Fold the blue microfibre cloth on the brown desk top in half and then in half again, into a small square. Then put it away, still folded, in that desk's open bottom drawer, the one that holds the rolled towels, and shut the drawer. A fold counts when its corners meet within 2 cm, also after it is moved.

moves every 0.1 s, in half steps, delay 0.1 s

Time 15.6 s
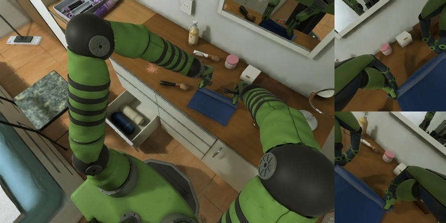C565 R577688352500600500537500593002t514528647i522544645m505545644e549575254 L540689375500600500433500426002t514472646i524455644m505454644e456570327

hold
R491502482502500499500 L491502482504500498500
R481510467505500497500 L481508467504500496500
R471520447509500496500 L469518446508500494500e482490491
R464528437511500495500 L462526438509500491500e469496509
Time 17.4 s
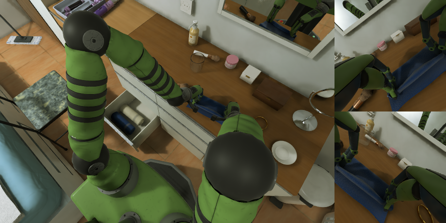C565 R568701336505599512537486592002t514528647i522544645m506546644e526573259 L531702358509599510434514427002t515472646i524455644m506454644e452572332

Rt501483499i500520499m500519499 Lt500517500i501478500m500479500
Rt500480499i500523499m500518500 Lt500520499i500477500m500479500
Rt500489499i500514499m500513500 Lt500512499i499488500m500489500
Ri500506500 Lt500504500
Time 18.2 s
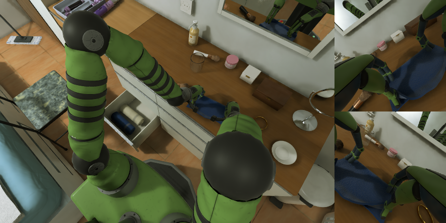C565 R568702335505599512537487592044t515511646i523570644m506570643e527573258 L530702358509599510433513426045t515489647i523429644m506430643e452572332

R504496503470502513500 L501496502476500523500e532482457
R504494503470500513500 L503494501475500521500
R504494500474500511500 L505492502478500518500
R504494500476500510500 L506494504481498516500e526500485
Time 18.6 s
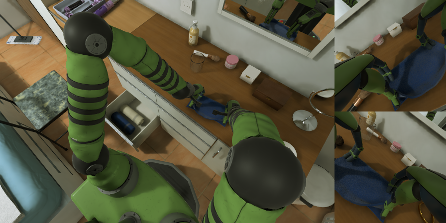C565 R568702335499600496538504593044t515511646i523570644m506570643e540573255 L530702358497600497433496426045t515489647i523429644m506430643e457569326

R503494501476500510500 L506496504481500516500
R501496502476500510500 L503498501482500518500
R504496503474500511500 L503498501477500521500
R504496503469500513500e564536508 L500498500474500524500
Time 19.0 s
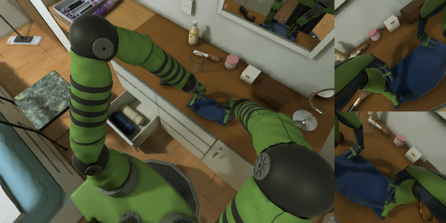C565 R568701335494598483537518591044t515511646i523570644m506570643e550575254 L530701359488598487434482427045t515489647i523429644m506430643e458571328

R496496493472500512500 L496496491475500521500
R487496478480500510500 L486496476
R476496461 L476496461
R471496452 L470494453496500502500
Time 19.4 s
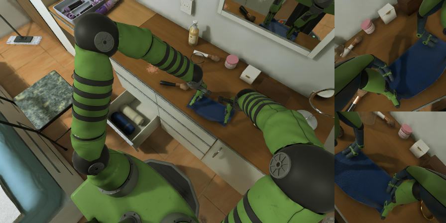C565 R567701333488594469536533587044t515511646i523570644m506570643e555578253 L529701357478594476437467430045t515489647i523429644m506430643e456574334

R470498448 L469496451
R470498448 L470496453
R477482453 L475490459499506498500
R494458461502502499500 L481482471500516496500
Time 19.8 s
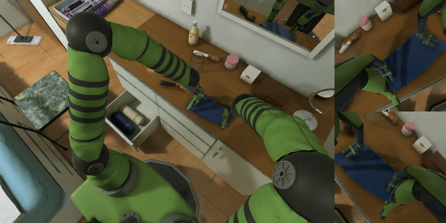C565 R563700325487594469535534587044t515511646i523570644m506570643e553574249 L524700349477594475437466430045t515489647i523429644m506430643e453571330

R510438470504504498500 L489472483502528490500
R520428477505506497500 L494466492503538487500
R525428479505506497500 L497464495502544486500
R530430480505506497500 L499464498502548486500
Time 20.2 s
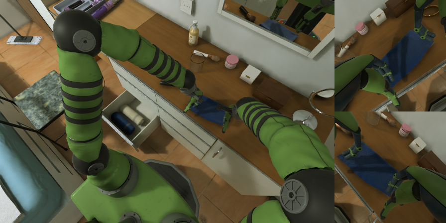C565 R564692320488595471538532587044t515511646i523570644m506570643e552568240 L522696347478595479426470440045t515489647i523429644m506430643e446569330

R538432481505506497500 L502466504501550484500
R541434484505506497500 L503470510503550483500
R547434486505506497500 L505474515503550483500
R547438488505506497500 L508480521503550483500
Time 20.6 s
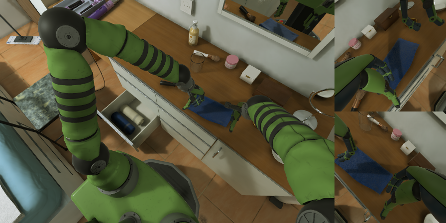C565 R570681318488596474541528587044t515511646i523570644m506570643e553565231 L523691348482597485410477462045t515489647i523429644m506430643e437570334

R553442489505506497500 L510486524501550484500
R557446489505506497500 L511492526501550484500
R561448492505506497500 L511496526501548484500
R562452494504506496500 L511500526503550483500
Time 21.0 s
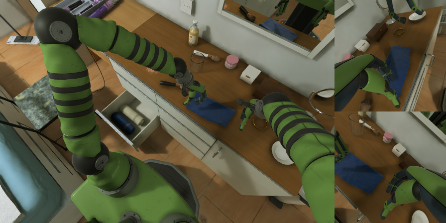C565 R578672317489597478544525586044t515511646i523570644m506570643e554564225 L525689352487599491402486488045t515489647i523429644m506430643e430577343

R564454495504508496500 L511504526503550483500
R564456495505508497500 L512506528503550483500
R566456494505508497500 L511508526503550483500
R566456494505506497500 L511512526501550484500
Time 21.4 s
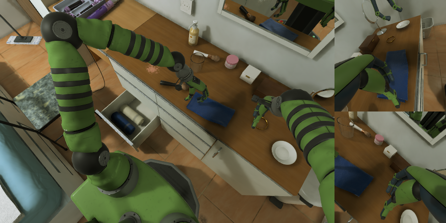C565 R588665316489598481548522585044t515511646i523570644m506570643e556564222 L527690357494600495401495515045t515489647i523429644m506430643e423589354

R564456495505506497500 L510514524501550484500
R564456495505506497500 L509518522501548484500
R561458496505506497500 L507518519502544486500
R556462496505504497500 L507520514503536487500
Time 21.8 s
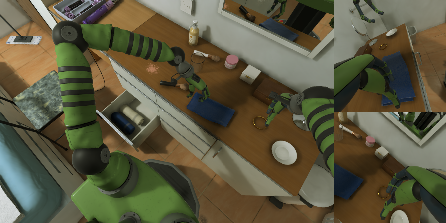C565 R599658316490598484551519584044t515511646i523570644m506570643e558564220 L529693361501600496409503541045t515489647i523429644m506430643e419604364

R541472497 L504514509502526490500
R525484496502502499500 L503508505
hold
R501496497 L500500500
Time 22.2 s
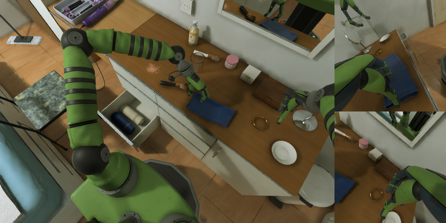C565 R605654316491599486553517583044t515511646i523570644m506570643e560564220 L530695362506600496416507553045t515489647i523429644m506430643e418611368

hold
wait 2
L498500496
L497512490500498500500
L496526484
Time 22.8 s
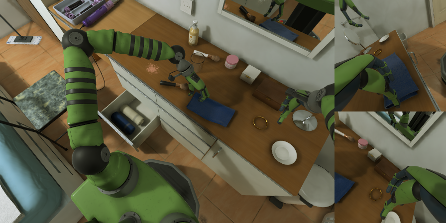C565 R605654316491599486553517583044t515511646i523570644m506570643e559564220 L530695362506600496416507553045t515489647i523429644m506430643e418611368

L496542484500496500500
L499548489
L499544494
L499534498e505524511
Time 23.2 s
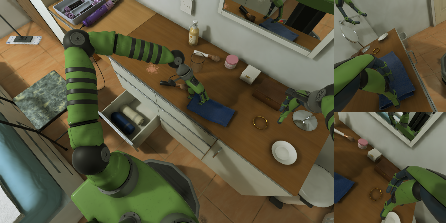C565 R605654316491599486553517583044t515511646i523570644m506570643e559564220 L530702361506600496415507552045t515489647i523429644m506430643e419613369

L499520498e504518507
Le503512505
hold
Lt500495501i500503500m500502500
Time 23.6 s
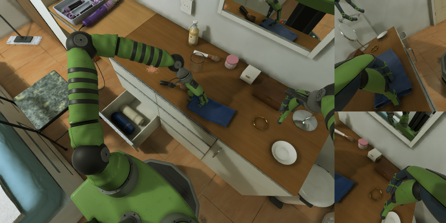C565 R605654316491599486553517583044t515511646i523570644m506570643e559564220 L530705361506600496415507552045t515489647i523429644m506430643e419615370

Lt500491501i500506499m500503499
Lt501488501i499507498m500504499
hold
Lt500495500i500503500m500502500
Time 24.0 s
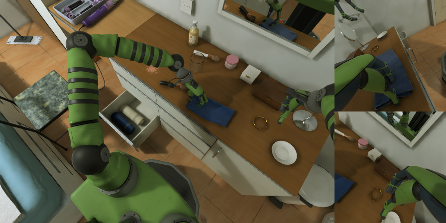C565 R605654316491599486553517583044t515511646i523570644m506570643e559564220 L530705361506600496415507552033t515482647i522435642m506433642e419615370

Lt500495500i500504500m500503500
L503502496t500488500i500507499m500505500
L504502496t501484500i499509498m500507499
L506502495t501485500i499509498m500507499
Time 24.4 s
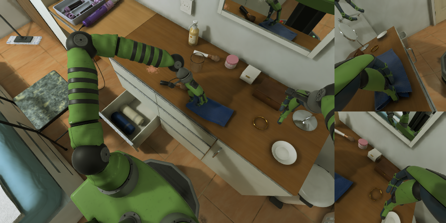C565 R605654316491599486553517583044t515511646i523570644m506570643e559564220 L530705360506600496415507552020t515474647i522440642m506438642e420615370

L506502495t501488499i499509498m500507499
L505502493t501489499i500509499m500506500
L505502493t501488499m500506500
L505502493t501487499i499509498m499506500
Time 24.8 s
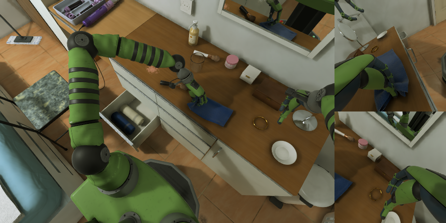C565 R605654316491599486553517583044t515511646i523570644m506570643e559564220 L531705360506600496415507552009t515469647i522446642m506444642e421615370

L508504494t501486498i499509497m499505499
L508504494t501485498i499509497m500505498
L508504494i499509497
Lt501483499i498510497m500505499
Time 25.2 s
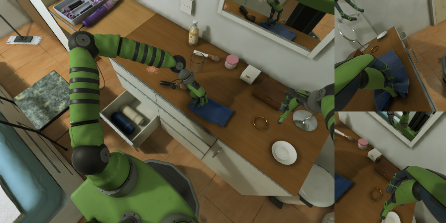C565 R605654316491599486553517583044t515511646i523570644m506570643e559564220 L532706359506600496415507552008t515470646i523447642m506447642e422615370

Lt501482499
hold
Lm500505499
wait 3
L501498497501500502500
L508480494502500504500
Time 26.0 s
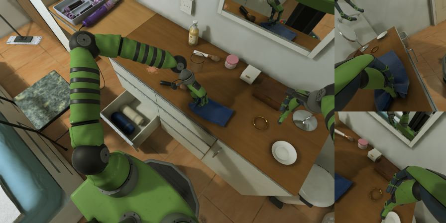C565 R605654316491599486553517583044t515511646i523570644m506570643e559564220 L533705359506600496415507552007t515471647i522448642m506449643e422615370

L518458487503500505500
L535436476504500507500
L548422467505500511500t502482498i498510496
L564424459507500510500
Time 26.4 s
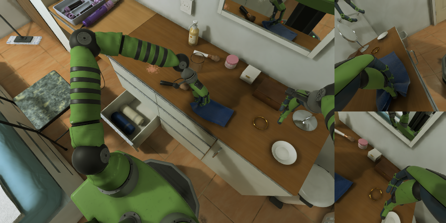C565 R605654316491599486553517583044t515511646i523570644m506570643e559564220 L536699357503600498414504552007t514469647i523447643m506448643e427608367

L572434455507500510500i499511496
L566452458506500508500m499506497
L554466464504500507500t502482498i498512495m499507497
L533480477
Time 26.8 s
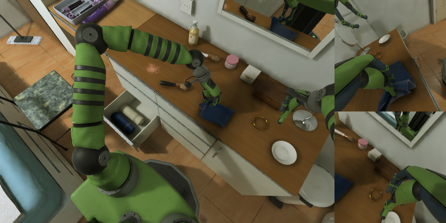C565 R605654316491599486553517583044t515511646i523570644m506570643e559564220 L546690351498600501414498552006t514468646i524448644m506447644e439601363

Li497512495
Lm500508497
Lt502482498
hold
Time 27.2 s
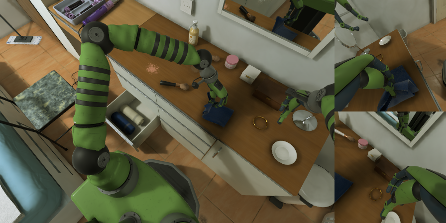C565 R605654316491599486553517583044t515511646i523570644m506570643e559564220 L549688349497600501414496552005t514468646i523448644m506448644e441600362

Li498513495
Lt502481499m500508497
hold
L498500501
Lt502481498
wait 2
L520508486504500504500e532504497
L541518471507500510500
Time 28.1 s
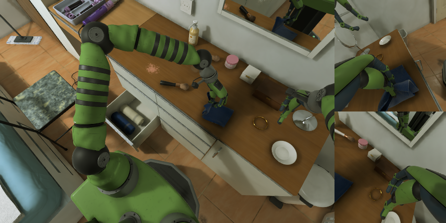C565 R605654316491599486553517583044t515511646i523570644m506570643e559564220 L549688349496600501414496552005t514468647i523448644m506448644e442601362

L564536454511500517500
L575552449514500520500
L568558453514500520500
R499498498 L554556464513500516500
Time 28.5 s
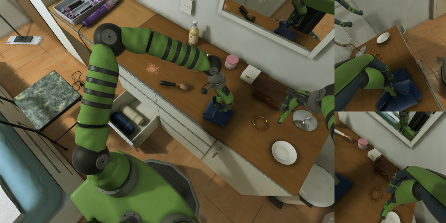C565 R606654316491599486553517583044t515511646i523570644m506570643e559564220 L558694343488599507415486551005t514468647i523449644m506448644e459602358

L531538478
hold
hold
hold
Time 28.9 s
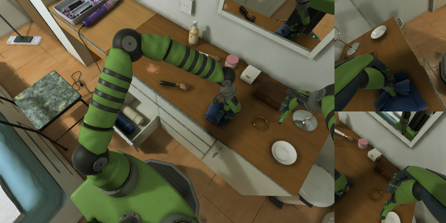C565 R606654316491599486553517583044t515511646i523570644m506570643e559564220 L563701340482598511416479550005t514468646i523449644m506448644e467603356

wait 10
Lt502489500i499506497m500503498
Lt501507500i500491499m500490499
Lt501523500i500479500m500485499
Lt501526499i499478500m500479500
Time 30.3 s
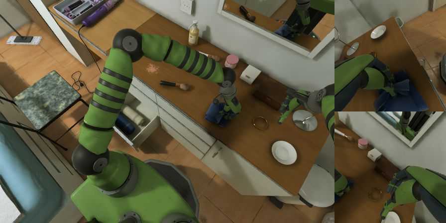C565 R606654316491599486553517583044t515511646i523570644m506570643e559564220 L563701340482598511416479550013t514471647i523443644m506443644e467603356

Lt501520498i500484500
Lt500508499i500494500
Li500499500
hold
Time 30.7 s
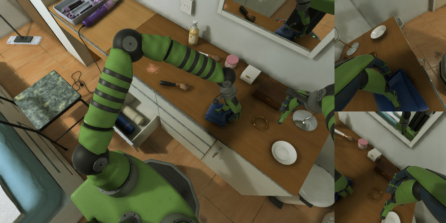C565 R606654316491599486553517583044t515511646i523570644m506570643e559564220 L563701340482598511416479550055t515494646i523424644m506424644e467603356

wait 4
L503488496501502502500t500499500
L505474493502502504500
L507460487
L508452485503502505500
